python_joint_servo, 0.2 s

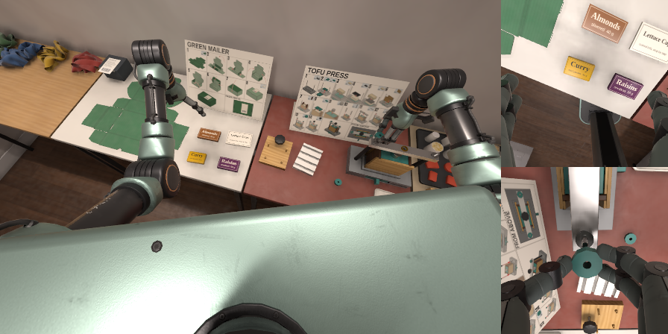R joints 7 53 87 53 -95 -162, 442 -531 236, 0 0 -100, -94 35 0, 23, tips 0 -20 145, 12 20 146, -12 20 146. L joints 37 -6 76 -5 -113 92, 590 192 266, 0 0 -100, 0 -100 0, 126, tips 0 75 145, 12 -74 147, -12 -74 147. Torso joints 945. Base. Camera 113 -9 832, 39 -4 -92, -11 -99 0
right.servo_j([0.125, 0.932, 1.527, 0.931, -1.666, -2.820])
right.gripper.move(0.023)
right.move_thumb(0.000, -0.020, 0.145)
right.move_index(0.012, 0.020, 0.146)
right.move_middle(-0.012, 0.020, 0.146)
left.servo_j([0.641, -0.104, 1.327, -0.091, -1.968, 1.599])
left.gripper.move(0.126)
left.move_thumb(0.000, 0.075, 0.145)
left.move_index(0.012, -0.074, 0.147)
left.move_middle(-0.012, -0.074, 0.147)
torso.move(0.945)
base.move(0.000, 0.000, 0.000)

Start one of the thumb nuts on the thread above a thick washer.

right.servo_j([0.124, 0.938, 1.513, 0.935, -1.657, -2.831])
right.gripper.move(0.008)
right.move_thumb(0.000, -0.010, 0.141)
right.move_index(0.012, 0.012, 0.144)
right.move_middle(-0.012, 0.012, 0.144)
